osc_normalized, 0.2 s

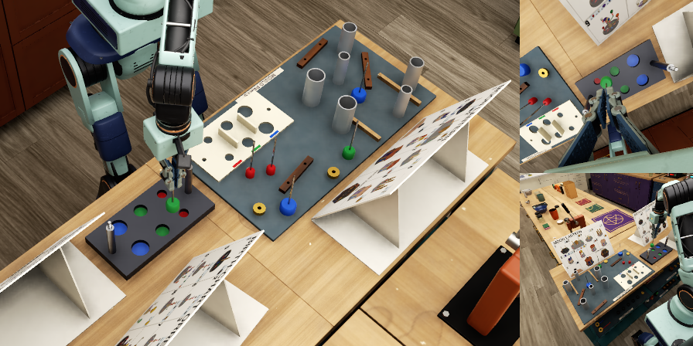R 515 -248 178, 0 0 -100, -12 -99 0, 3. Base. Camera 1296 -801 1539, -41 42 -81, 62 78 9

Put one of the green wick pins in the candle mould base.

[0.003, -0.116, -0.143, 0.000, 0.000, 0.000, 1.00, 0.000, 0.000, 0.000]
